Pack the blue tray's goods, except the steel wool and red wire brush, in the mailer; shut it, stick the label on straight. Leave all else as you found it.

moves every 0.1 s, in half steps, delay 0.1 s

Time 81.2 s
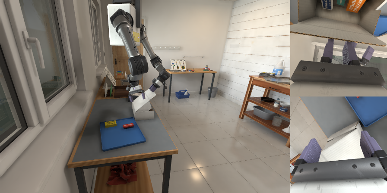C520 R489605507529591471408535516094e491528448 L515595544436576488519500402024e530542628

R484524566511472476500e459540532
R484524566513472477500e460536533
R484524566513472477500e463534533
R484524566511472476500e465532534
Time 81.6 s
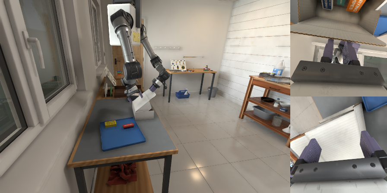C520 R485610521548586487413549502094e482537455 L515595544436576488519500402024e530542628

R483526564511472476500e460528533
R485534553512472479500e471524531
R491542542511476481500e475520529
R505542525507484486500e476516520
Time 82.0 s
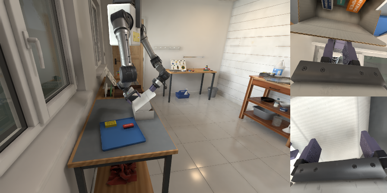C520 R481616534563578505423563490094e475543462 L515595544436576488519500402024e530542628

R511538512505492493500e485510514
R519532504501496498500
R520524502
R513514502
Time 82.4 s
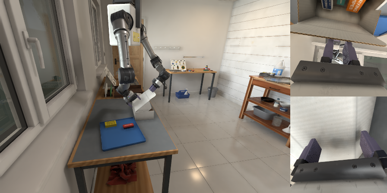C520 R483624537567573513429569486094e472546466 L515595544436576488519500402024e530542628

R504504501
hold
hold
L511488502
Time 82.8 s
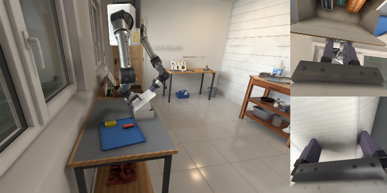C520 R485625538567573513428568486094e473546467 L515595544436576488519500402024e530542628

L519480504
L527496506499500504500
L525522505498500511500
L524532504496500517500
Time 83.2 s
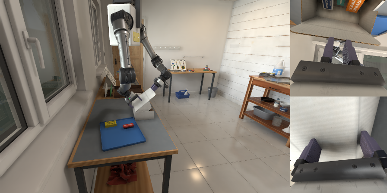C520 R485625538567573513428568486094e473546467 L519594545435575488519500402024e532541628

L520532502495500518500
L515534503498500518500
L511540502498500518500
L504546501498500513500
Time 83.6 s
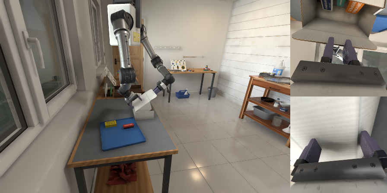C520 R485625538567573513428568486094e473546467 L524600545426565485519500402024e532542625

L497552501
L488554499
L480556498501500498500
R511500502501500498500 L473558496503500492500
